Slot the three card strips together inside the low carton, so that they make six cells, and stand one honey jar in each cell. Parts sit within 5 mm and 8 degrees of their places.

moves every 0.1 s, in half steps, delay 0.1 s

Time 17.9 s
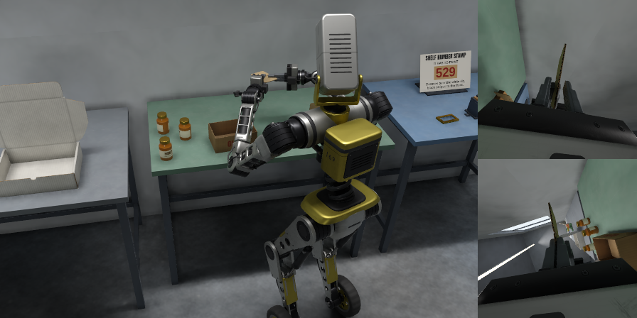C537 R535734716401506513505600493002e641768674 L530735713530506595495400507009e503773602

hold
hold
hold
R500500500500500500528
hold
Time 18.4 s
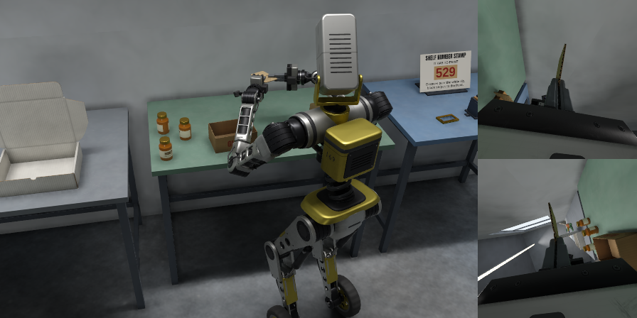C537 R535734716401506513505600493005e641768674 L530735713530505595495400507002e503773602

hold
hold
R517498497
R545498493
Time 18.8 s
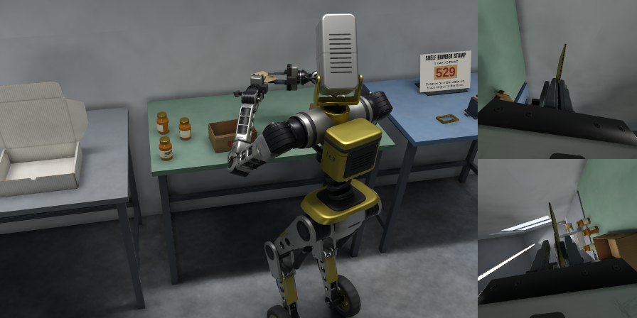C537 R535734716401506513505600493030e641768674 L530735713530506595495400507002e503773602

R571500494506496499500
R585506498515490495500e562496481
R580514505524484489500e552494486 L494502494499502504500
R566520509529480488500 L481506485496502514500
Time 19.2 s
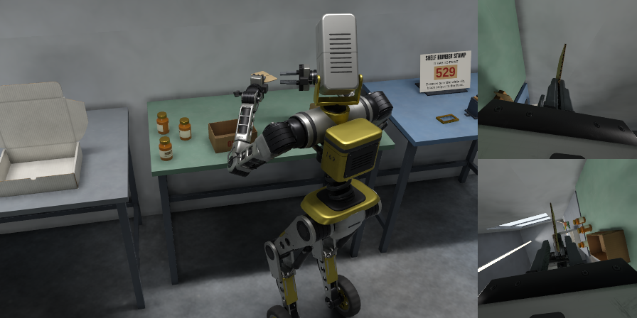C537 R551735715401508509508600500030e652768671 L530735713530506595496400507002e503773602

R554522512531480489500 L468510476491504521500
R549522513531480489500 L459512468488506526500
R551522514532478487500 L455514463488506530500
R551522514530478486500 L450516463488506533500e437464468
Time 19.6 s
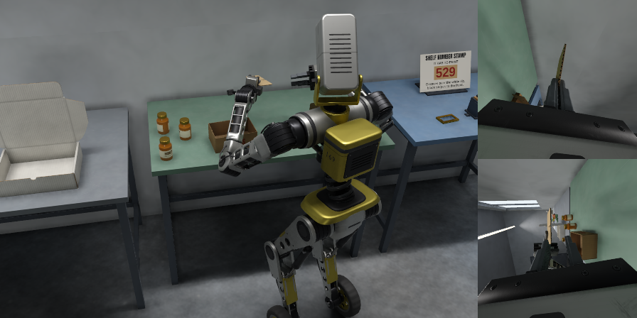C537 R562740718401515497514596525030e658766671 L522737707531517593512402514002e495770598

R552524515530480486500 L450516463486506532500
R551524514532480487500 L449514462486506532500
R551522514531480489500 L450514463486506532500
R550524516529480488500 L450516463485506533500
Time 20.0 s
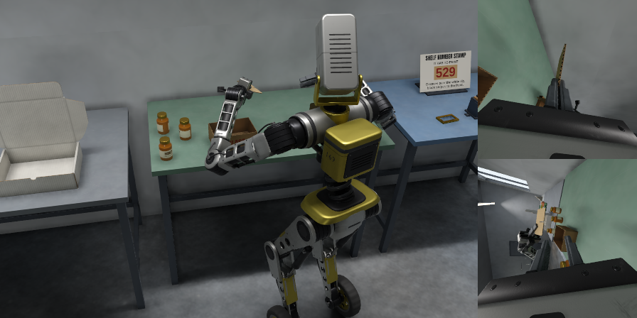C537 R574745721404526487517586549030e661762673 L512740698529534590536409522002e483762591

R551524517530480486500 L449516462485506533500
R552524515530480486500 L449514462486508532500
R552524515530480486500 L449514462488508533500
R551524517532480487500 L449514462488506533500
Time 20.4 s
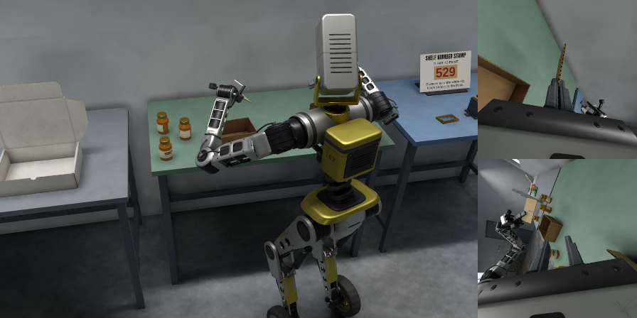C537 R585750725410538480515571569030e664757675 L501743690524549584558424528002e475755585

R553524518532480487500 L449514462486506532500
R553524518530480486500 L447512461486506532500
R553524518530480486500 L447514461486506532500
R551524517529480488500 L446514462486506532500
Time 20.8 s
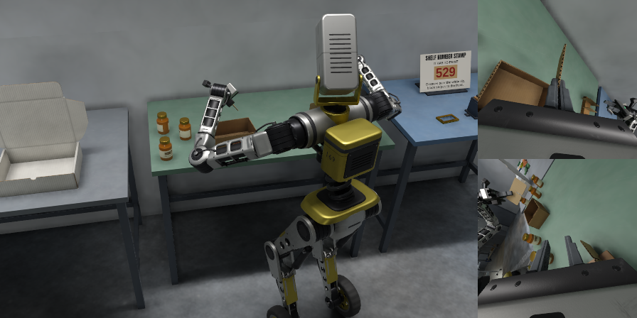C537 R596755729417551478509551586030e666753677 L489746681514562578576443532002e470749578

R553524518529480488500 L446512462486506532500
R553524518532478487500 L447512461486506532500
R555524519532480487500 L447512461488506533500
R553524518530480486500 L446512462488506533500
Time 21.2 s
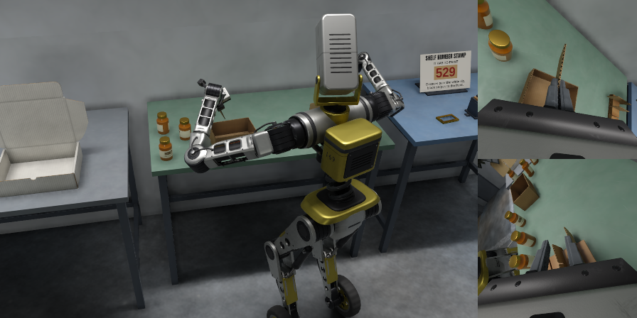C537 R608760733425563479498529596030e668748678 L478749673501571571588466533002e466743571

R552522519530480486500 L446510462486504532500
R550520518529480488500 L449508464488504530500
R544520517525484490500 L457508467490504527500
R536516514520486491500e505498496 L464508474491504521500
